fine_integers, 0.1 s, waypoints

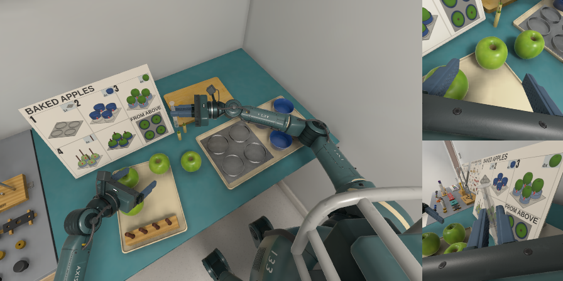R 649 29 192, 49 87 0, 87 -49 -1, 12. L 514 237 124, 44 -69 -58, -84 -54 0, 96. Base. Camera 195 177 774, 42 -29 -86, -54 -84 2
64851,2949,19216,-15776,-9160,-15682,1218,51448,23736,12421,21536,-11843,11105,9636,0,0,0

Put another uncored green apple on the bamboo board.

64853,2946,19226,-15784,-9173,-15697,0,49134,28651,12400,20405,-12961,10645,9636,5,5,-4
